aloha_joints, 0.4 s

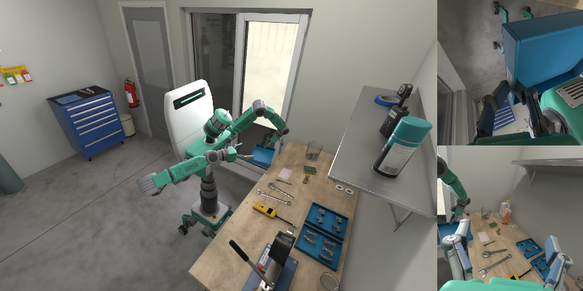R joints 158 58 64 128 101 14 30, 404 -125 1355, 56 83 -7, 83 -55 6, 116. L joints 146 3 -39 111 19 -80 -35, 298 434 1007, -45 -41 -79, 36 -90 26, 4. Torso joints 264. Base. Camera 800 -945 2036, -48 66 -58, 81 59 0
[2.557, 0.060, -0.687, 1.942, 0.328, -1.397, -0.616, 0.03, 2.751, 1.020, 1.111, 2.228, 1.767, 0.248, 0.532, 1.00, 0.264, 0.000, 0.000, 0.000]

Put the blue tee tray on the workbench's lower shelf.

[2.564, 0.043, -0.678, 1.951, 0.337, -1.401, -0.607, 0.00, 2.736, 1.048, 1.121, 2.232, 1.791, 0.257, 0.494, 1.00, 0.264, -0.062, 0.084, 0.001]
